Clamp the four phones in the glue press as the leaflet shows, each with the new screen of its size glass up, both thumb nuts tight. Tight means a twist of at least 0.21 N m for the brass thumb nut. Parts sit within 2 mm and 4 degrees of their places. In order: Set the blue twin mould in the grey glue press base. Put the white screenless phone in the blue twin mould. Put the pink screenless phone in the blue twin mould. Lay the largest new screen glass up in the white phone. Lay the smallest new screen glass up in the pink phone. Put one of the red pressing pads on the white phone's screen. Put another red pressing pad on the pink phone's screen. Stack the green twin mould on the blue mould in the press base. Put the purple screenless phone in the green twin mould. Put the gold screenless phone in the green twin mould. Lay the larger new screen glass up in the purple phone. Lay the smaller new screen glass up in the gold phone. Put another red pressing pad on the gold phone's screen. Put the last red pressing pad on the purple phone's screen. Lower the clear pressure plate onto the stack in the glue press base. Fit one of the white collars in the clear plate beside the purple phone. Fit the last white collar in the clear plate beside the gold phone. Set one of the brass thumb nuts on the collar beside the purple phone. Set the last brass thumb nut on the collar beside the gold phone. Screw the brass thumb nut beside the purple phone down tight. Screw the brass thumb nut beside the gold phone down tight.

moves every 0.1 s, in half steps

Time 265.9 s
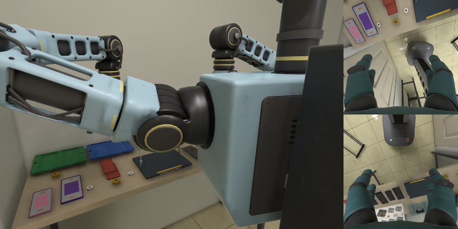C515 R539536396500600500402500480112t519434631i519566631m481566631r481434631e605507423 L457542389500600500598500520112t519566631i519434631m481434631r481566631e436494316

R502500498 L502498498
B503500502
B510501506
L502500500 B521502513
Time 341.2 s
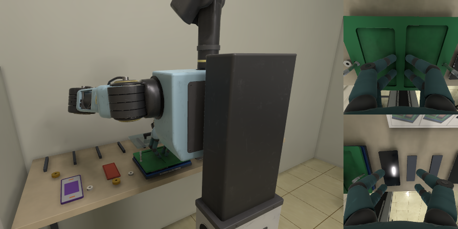C515 R534583488500600500587500549063t519460631i519539631m481539631r481461631e610526488 L486599455500600500587500549019t519518631i519483631m481483631r481517631e421529418

hold
L500502498
L500502498
hold
hold
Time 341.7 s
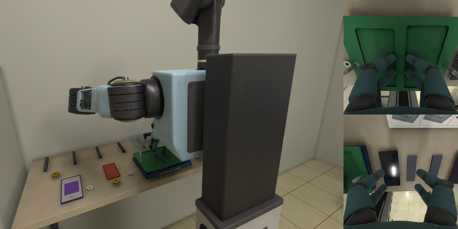C515 R534583488500600500587500549063t519460631i519539631m481539631r481461631e610526488 L487600455500600500587500549019t519517631i519483631m481483631r481517631e421529418

L498484498
L498460498
L500434498t500512500i500488500m500488500r500512500
L500416496t500524500i500476500m500476500r500524500
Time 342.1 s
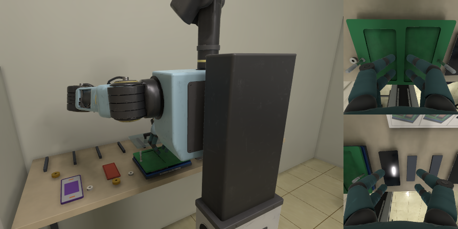C515 R534583488500600500587500549063t519460631i519539631m481539631r481461631e610526488 L486592455500600500587500549029t519523632i519478632m481478631r481522632e420527418

L502418496
L500428498
L500452498t500505499
L500474498
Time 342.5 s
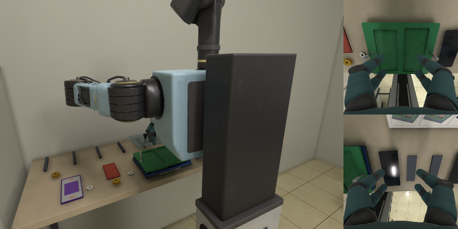C515 R534583488500600500587500549063t519460631i519539631m481539631r481461631e610526488 L486581455500600500587500549066t518541631i519460631m481459631r481540631e420521417

hold
hold
hold
B500499501
B501490508
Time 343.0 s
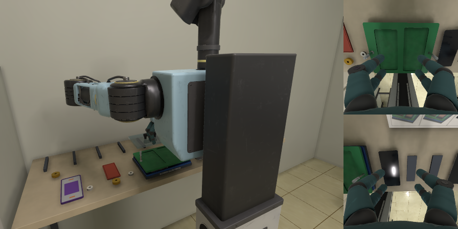C515 R534583488500600500587500549063t519460631i519539631m481539631r481461631e610526488 L486580455500600500587500549066t519542631i519459631m481459631r481541631e420521418

B502476519
B503462531
B505453538
B505450540
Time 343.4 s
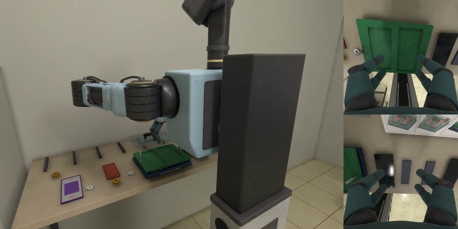C515 R538582495500600500583499556063t519460631i519539631m481539631r481461631e614526502 L493580458500600500583500556066t519542631i519459631m481459631r481541631e430521416

B505454537
B503464529
B502479518
hold
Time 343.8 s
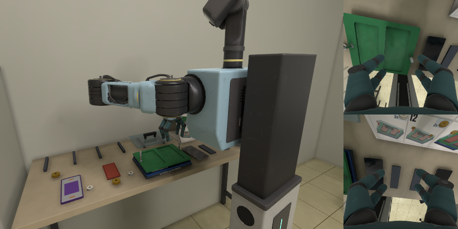C515 R542583504500600500578500563063t519460631i519539631m481539631r481461631e616526517 L500581464500600500578500563066t519542631i519459631m481459631r481541631e440521415

hold
R496498496500500500500
R502500500
hold
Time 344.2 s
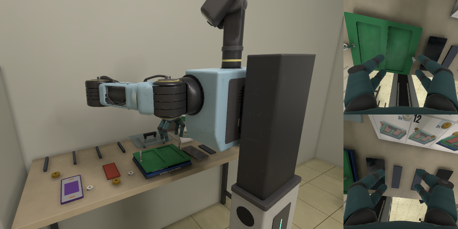C515 R540582503500600500578500563063t519460631i519539631m481539631r481461631e616526517 L499580463500600500577500563066t519542631i519459631m481459631r481541631e440521415

hold
hold
hold
R528498513500504500500 L474500481
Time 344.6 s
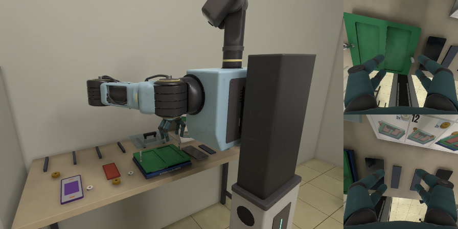C515 R541583504500600500578500563063t519460631i519539631m481539631r481461631e616526517 L500580463500600500578500563066t519542631i519459631m481459631r481541631e440521415

R559498530500506500500 L449502467500502500500
R591498548500510500500 L419502450500504500500
R609498555500512500500 L403504441500506500500
R616498561500514498500 L392504435500506500500
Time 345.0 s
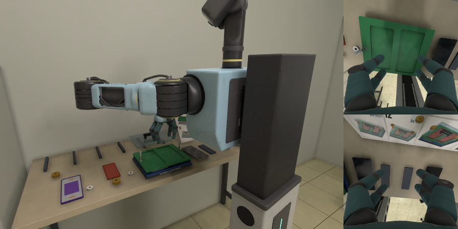C515 R554582511499600500581501559063t519460631i519539631m481539631r481461631e631524510 L488581457500600501579499562066t518542631i519459631m481459631r481541631e434521402

R620498563500514498500 L388504433500506502500
R620498565502512498500 L388506433498506502500
R622498565502512498500 L390506433498506502500
R622500565502514498500 L390510433
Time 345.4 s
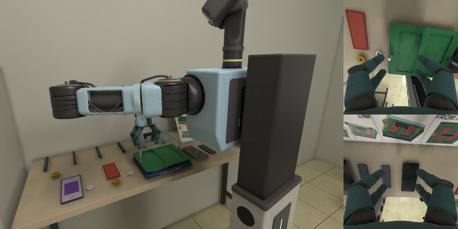C515 R575582522499600500585501553063t519460631i519539631m481539631r481461631e647520496 L468582445501600501581499559066t519542631i519459631m481459631r481541631e431521378

R622500563500514498500 L390512433500504502500
R622500565500514498500e537488443 L388518433500506502500
R620498565500514498500e531496451 L388522435
R620498565502514498500 L390526435498506500500
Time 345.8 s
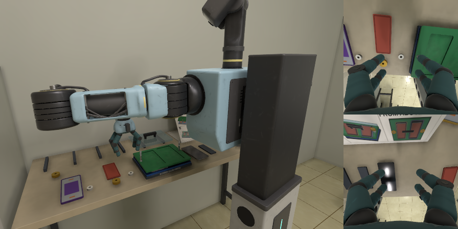C515 R596582534499600499589501545063t519460631i519539631m481539631r481461631e654518485 L449585434500600501583499556066t519542631i519459631m481459631r481541631e435522359

R622498565502514498500 L392530435498506500500
R622500565502514498500 L394536435498506502500
R620498567500512498500 L394538435500506502500
R614498573500512498500 L394540435
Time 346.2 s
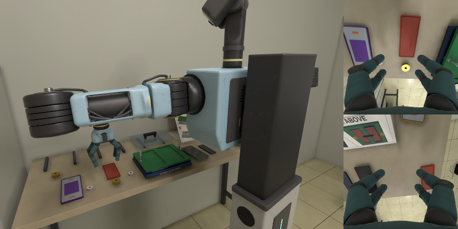C515 R615582544499600500592501539063t519460631i519540631m481539631r481461631e657517481 L433590425501600500584499553066t518542631i519459631m481459631r481541631e439522349

R606498583502514498500 L394538437500504502500
R579500600502514498500 L396538439500504502500
R549500615502514498500 L399536441500506502500
R505500624502512498500 L415532450
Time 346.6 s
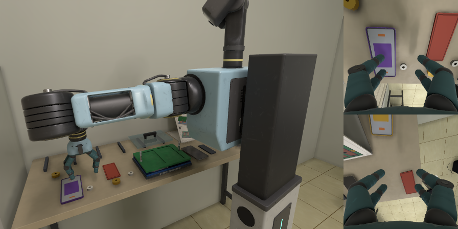C515 R633582562499600499595501530063t519460631i519540631m481539631r481461631e652518489 L412597413501600501586499551066t519542631i519459631m481459631r481541631e441522345

R467504623502512498500 L433526460500504502500
R431516610 L459516475
R412532592
R398550565
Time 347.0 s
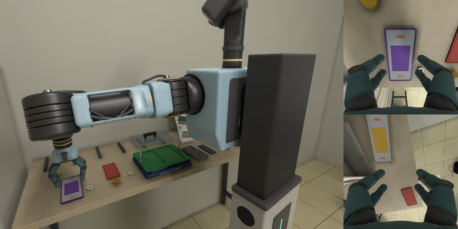C515 R627584580499600499597501525063t519460631i519540631m481539631r481461631e636523506 L403601408501600500587499549066t518542631i519459631m481459631r481541631e441522346

R397564543
R409564522
R428556506
R454534499
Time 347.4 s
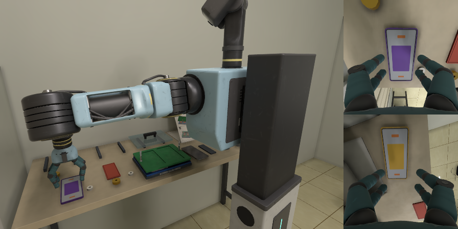C515 R609595587500600499597500525063t519460631i519540631m481539631r481461631e624528513 L403601408500600500587499549066t519542631i519459631m481459631r481541631e441522345

R476516497
hold
hold
hold
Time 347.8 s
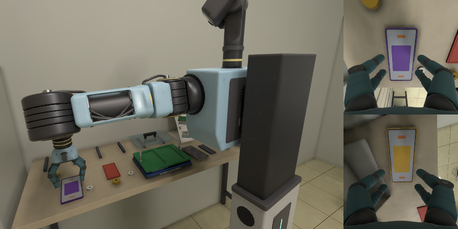C515 R606597587500600500597500525063t519460631i519540631m481539631r481461631e623529514 L403601408500600500587499549066t519542631i519459631m481459631r481541631e441522345

L502514498
L504528498
L504538496
L504536498500500502500
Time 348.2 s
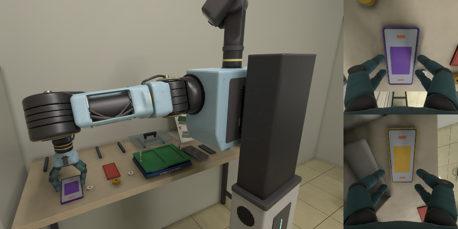C515 R606597587500600500597500525063t519460631i519540631m481539631r481461631e623529514 L403606408501600500587499549066t518542631i519459631m481459631r481541631e441523346

R502498498500502500500 L502524498
hold
hold
Lt500495500
hold
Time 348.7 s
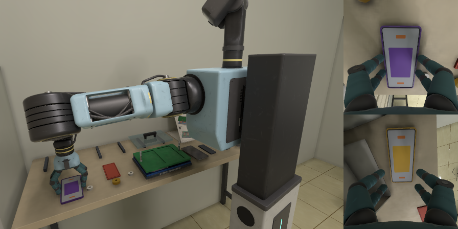C515 R606597587500600500597500524063t519460631i519540631m481539631r481461631e623529514 L404608408500600500587500549066t519541631i519459631m481459631r481541631e440523347

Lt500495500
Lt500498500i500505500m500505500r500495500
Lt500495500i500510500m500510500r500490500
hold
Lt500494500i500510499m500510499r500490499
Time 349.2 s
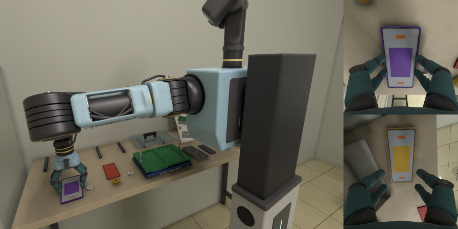C515 R607597587500600500597500524063t519460631i519540631m481539631r481461631e623529514 L404607408500600500587500549056t519536631i519464631m481464631r481536631e440523347

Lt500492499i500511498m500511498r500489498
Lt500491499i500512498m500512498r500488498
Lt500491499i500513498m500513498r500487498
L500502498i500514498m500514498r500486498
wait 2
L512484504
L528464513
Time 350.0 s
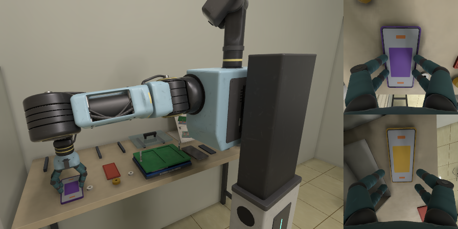C515 R606597587500600500597500524063t519460631i519540631m481539631r481461631e623529514 L404607408500600500587500549051t519533631i519466631m481466631r481533631e440523347

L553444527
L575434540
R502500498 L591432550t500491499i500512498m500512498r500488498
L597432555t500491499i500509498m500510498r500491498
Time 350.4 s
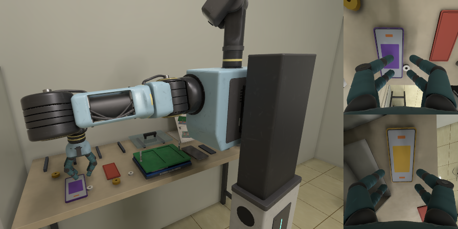C515 R606597587500600500597500524063t519460631i519540631m481539631r481461631e623529514 L415597414499600500587501549028t519524630i519479629m481480629r481520629e442522345

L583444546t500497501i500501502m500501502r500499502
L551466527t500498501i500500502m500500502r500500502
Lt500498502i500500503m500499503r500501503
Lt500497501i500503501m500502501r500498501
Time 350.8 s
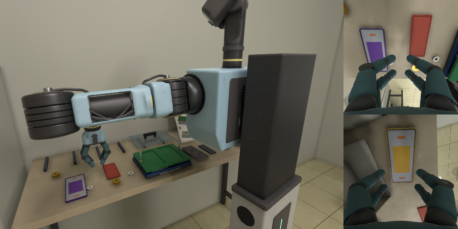C515 R606598587500600500597500524063t519460631i519540631m481539631r481461631e623529514 L426589420499600500587501549020t519519631i519482631m481482630r481517630e441521346

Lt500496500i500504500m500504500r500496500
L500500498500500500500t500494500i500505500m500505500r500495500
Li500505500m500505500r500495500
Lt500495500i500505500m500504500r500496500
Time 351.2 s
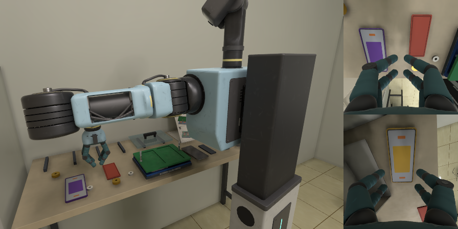C515 R606597587500600500597500524063t519460631i519540631m481539631r481461631e623529514 L426589420499600500587501549010t518513631i519487631m481487631r481513631e441521346

Lt500495500i500505500m500504500r500496500
Lt500495500i500505500m500505500r500495500
L498500498t500504500i500494500m500495500r500505500
L474512495t500519500i500481500m500482500r500518500
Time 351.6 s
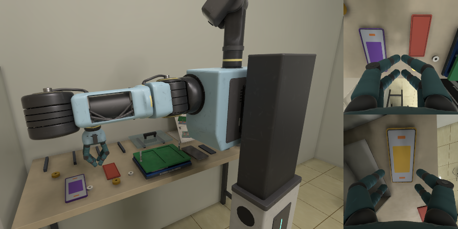C515 R606597587500600500597500524063t519460631i519540631m481539631r481461631e623529514 L425589420499600500587501549001t518509631i519491631m481491631r481509631e441521346

L444526491t500530500i500469500m500470500r500530500
L414540488t500527500i500473500m500473500r500527500
L396548485
L400546485
